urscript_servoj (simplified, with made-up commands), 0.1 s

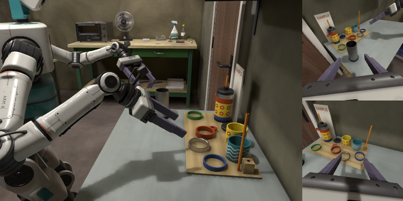R joints -30 51 40 131 -141 66 36, 447 -506 145, 77 -24 -59, -35 -94 -8, 89. L joints 58 24 -55 90 -99 56 -25, 550 -74 152, 23 -80 -56, -96 -28 0, 95. Torso joints 350. Camera 75 -1028 489, 43 82 -38, 88 -47 -1
right: servoj([-0.5216, 0.8929, 0.6945, 2.2876, -2.4560, 1.1458, 0.6285])
right: rq_move(78)
left: servoj([1.0139, 0.4109, -0.9569, 1.5763, -1.7289, 0.9838, -0.4291])
left: rq_move(66)
set_torso([0.350])

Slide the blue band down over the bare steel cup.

right: servoj([-0.3726, 0.9999, 0.4876, 2.1878, -2.6020, 1.2348, 0.8155])
left: servoj([1.0133, 0.4112, -0.9562, 1.5762, -1.7273, 0.9839, -0.4308])
